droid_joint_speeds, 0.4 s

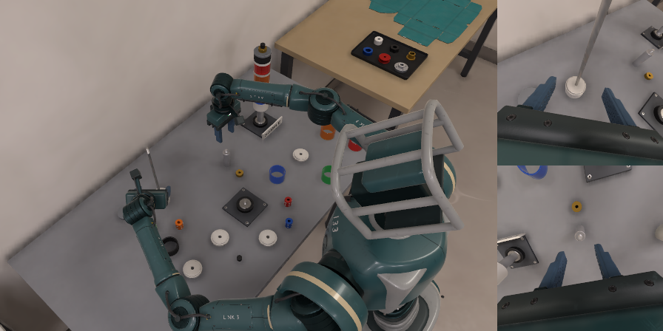R joints 94 8 -100 34 -80 88 -154, 637 -137 165, 0 0 -100, 0 100 0, 48. L joints 56 31 -44 68 -102 57 -33, 671 158 133, 50 -58 -64, -76 -65 0, 78. Torso joints 325. Base. Camera -38 552 1239, 39 -47 -79, -77 -64 0

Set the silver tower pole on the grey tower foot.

[0.04, 0.00, -0.09, 0.01, 0.09, -0.02, 0.00, 0.56, 0.01, -0.01, 0.02, -0.01, -0.01, 0.02, 0.00, 0.29, -0.100, 0.000, 0.000, 0.000]
